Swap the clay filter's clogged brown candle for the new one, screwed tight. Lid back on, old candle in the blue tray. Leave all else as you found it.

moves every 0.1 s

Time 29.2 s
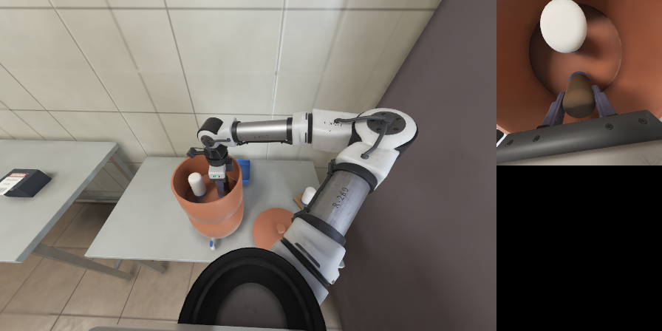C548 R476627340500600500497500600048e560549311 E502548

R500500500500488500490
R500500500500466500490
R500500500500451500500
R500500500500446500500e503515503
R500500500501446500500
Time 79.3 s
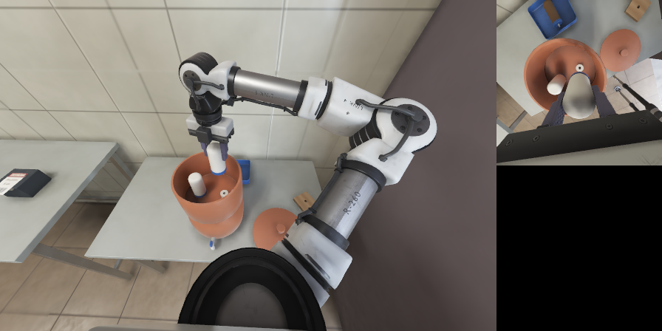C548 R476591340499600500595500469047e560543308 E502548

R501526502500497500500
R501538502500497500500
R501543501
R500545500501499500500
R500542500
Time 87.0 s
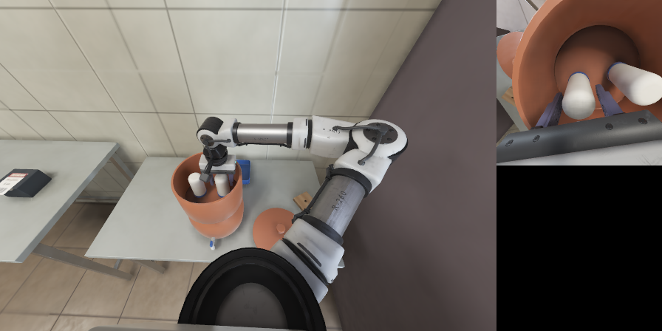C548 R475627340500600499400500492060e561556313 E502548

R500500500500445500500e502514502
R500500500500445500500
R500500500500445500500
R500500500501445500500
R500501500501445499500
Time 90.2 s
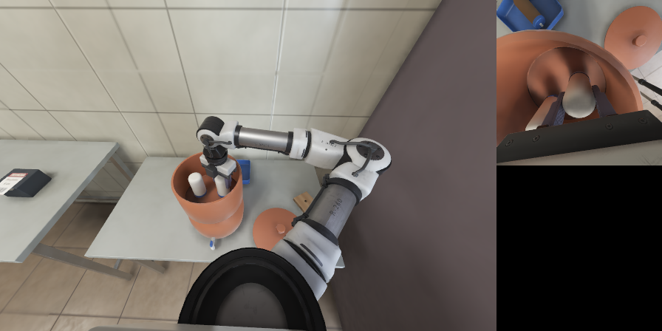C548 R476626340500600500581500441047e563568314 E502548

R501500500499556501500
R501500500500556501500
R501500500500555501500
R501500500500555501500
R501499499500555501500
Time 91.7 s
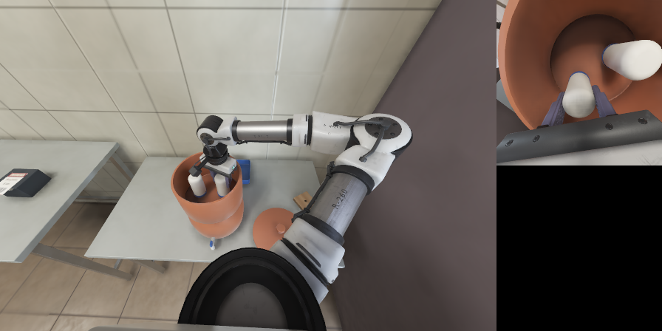C548 R476626340500600499416501554047e560552312 E502548

R500499499501555500500
R500499499501555500500
R500499499501552500500e498486496
R500499499501533500500
R500499500501512500500
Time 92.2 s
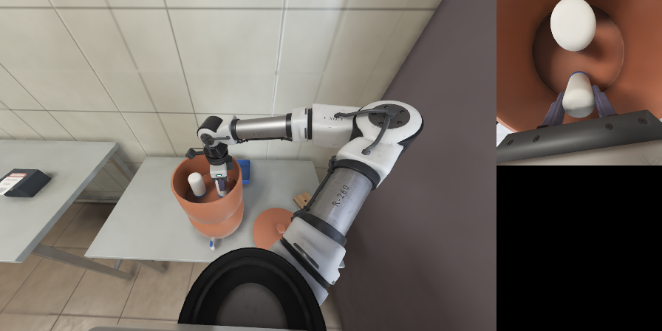C548 R476626340500600499486501599047e559545310 E502548

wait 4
R500498499
hold
hold
R500498499501500500513
hold
hold
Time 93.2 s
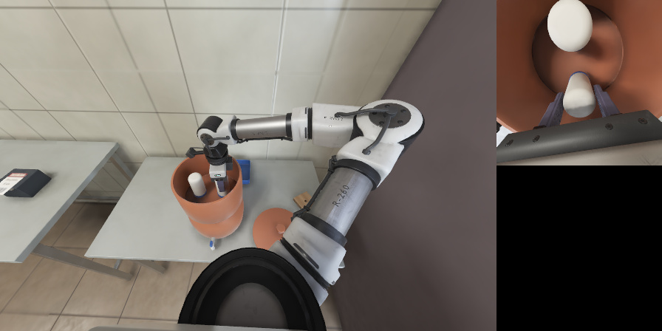C548 R476626340500600499490501600060e559545310 E502548

R500498500
hold
hold
R500500500500488500500
R500500500500466500500
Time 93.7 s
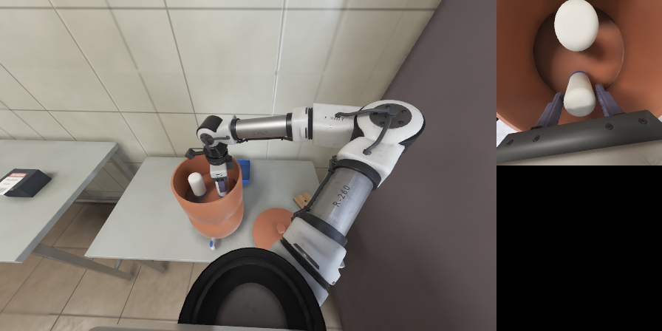C548 R476626340500600499484500599060e559545310 E502548

R500500500500450500500
R500500500501445500500
R500500500501445500500
R500500500500445499500
R500500500500445499500e502516504
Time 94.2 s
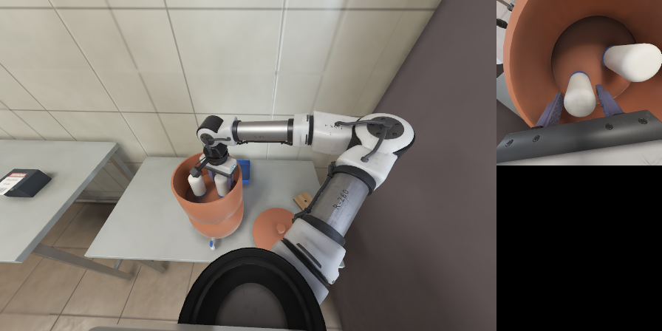C548 R476626340500600500409500542060e561552312 E502548

R500500500500445500500
R500501500500445500500
R500500500501445500500
R500500500501445500500
R500500500500445500500
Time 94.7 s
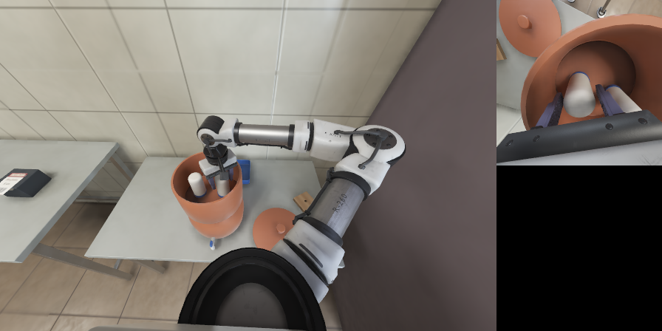C548 R476626340499600500417499444060e562559313 E502548

R500500500500445499500
R500500500500445499500
R499500500500445500500
R500500500500445500500
R500500500500444500500
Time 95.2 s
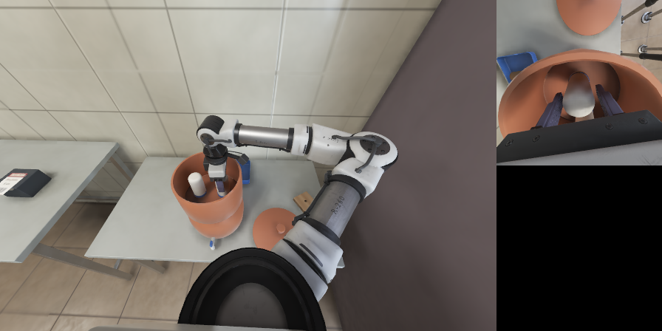C548 R476626340500600500515500401060e563564314 E502548

R500500500500444500500
R500500500500445500500e502513501
R500501500500445500500
R500500500501445500500
R500500500501445499500
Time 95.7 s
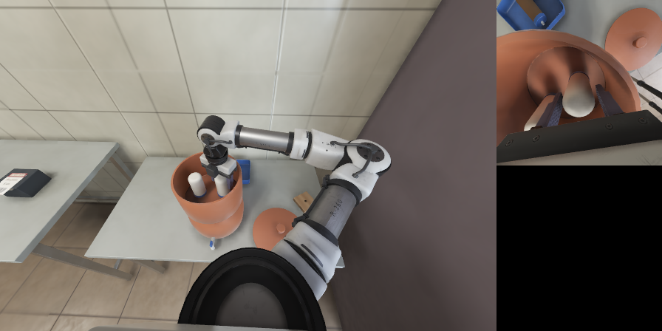C548 R476626340499600500592501462060e563569314 E502548

R500500500500445499500
R500500500500445500500
R500500500500457500500
R500500500500479500500
R500500500
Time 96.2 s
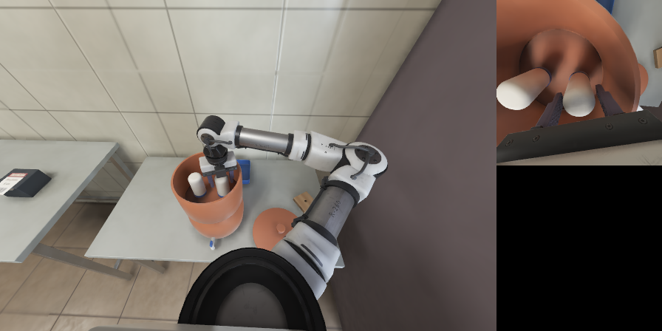C548 R476626340499600500595501530060e563571315 E502548

hold
R500500500500500500460
R500500500500500500460
R500500500500500500460
hold
R500500500500500500460
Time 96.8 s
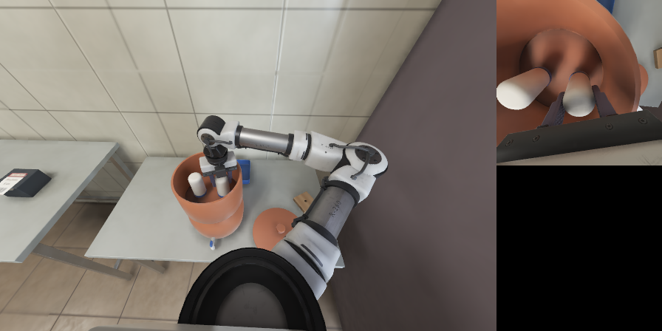C548 R476626340499600500595501530047e563571314 E502548

R500500500500500500490
R500500500500512500490
R500500500500534500490
R500500500500550500500
R500500500500555500500
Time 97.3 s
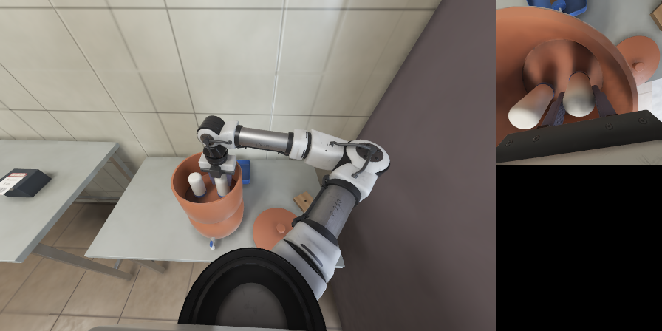C548 R476626340500600500597500478047e563570314 E502548

R501500500500555500500e501496499
R501500500500555500500
R501500500500555500500
R501500500500555501500
R501500500500555501500
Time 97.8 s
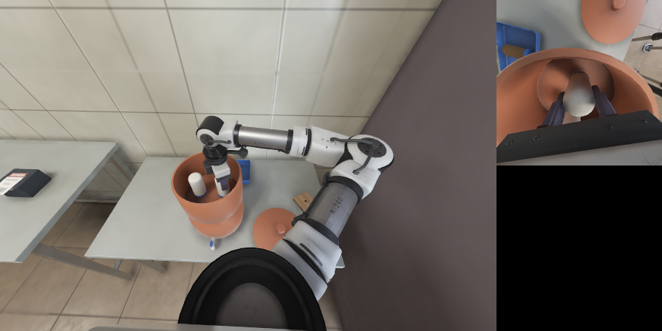C548 R476626340500600500532500405047e563566314 E502548

R501500499500556501500
R501500499500556501500
R501500499500555501500
R501500499500555501500
R501499499500555501500
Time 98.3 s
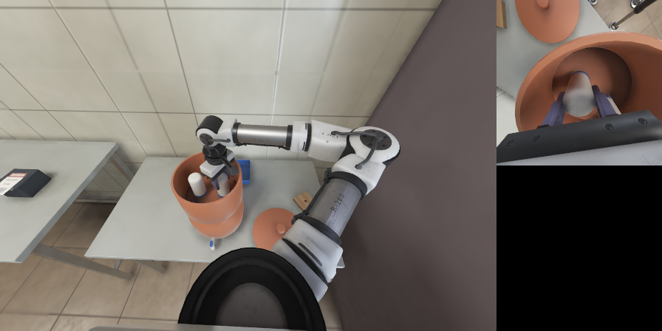C548 R476626340501600499435500424047e562560314 E502548

R501499499500555501500e501493497
R501499499501555501500
R501499498501555501500
R501499498501555501500
R500499498501555501500
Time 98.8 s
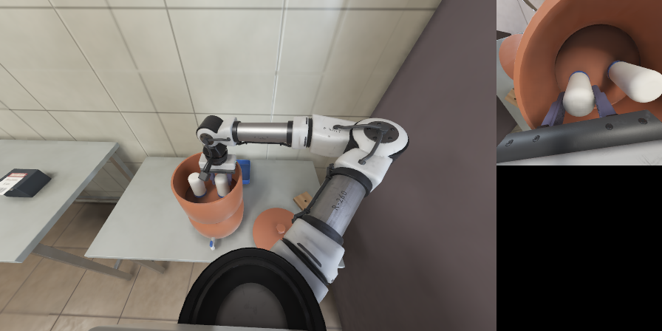C548 R476626340500600499401501515047e561555312 E502548

R500499499500555501500
R500499499501555501500e500489496
R500499499501556501500
R500499499501556501500
R499499499501555501500
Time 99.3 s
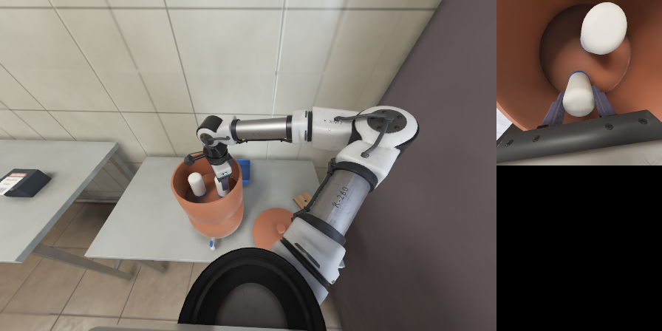C548 R476626340500600499462501593047e559548311 E502548

R499499499501542501500
R499499500501521501500
hold
hold
R499499500501500501513
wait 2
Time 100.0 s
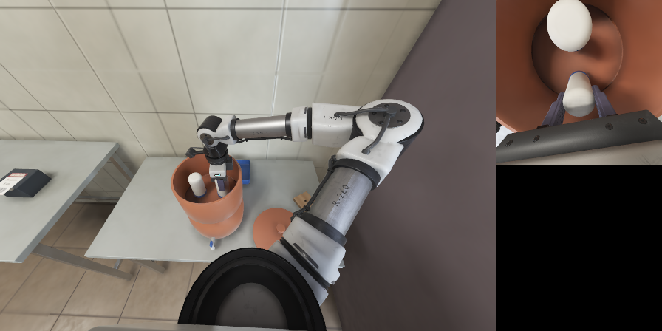C548 R476626340500600499490501600047e558545311 E502548

hold
hold
R501500500
R501500500500496500500
R500500500500477499500
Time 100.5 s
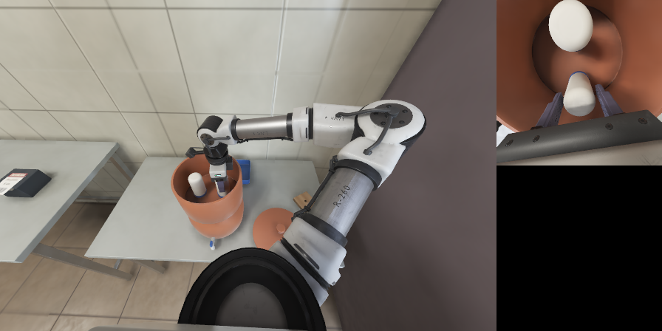C548 R476626340499600500490500599060e559545310 E502548

R500500500500457499500
R500500500500447500500e505517503
R500500500500445500500
R500500500500445500500
R500500500501445500500
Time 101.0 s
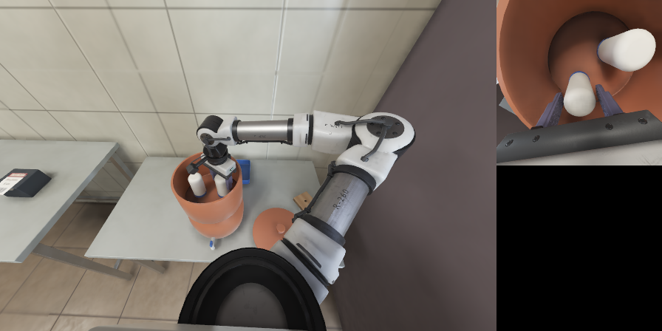C548 R476626340500600499420500559060e561552312 E502548

R500500500501445500500
R500500500500445499500
R500500500500445499500
R499500500500444500500
R500500500500444500500e503515502
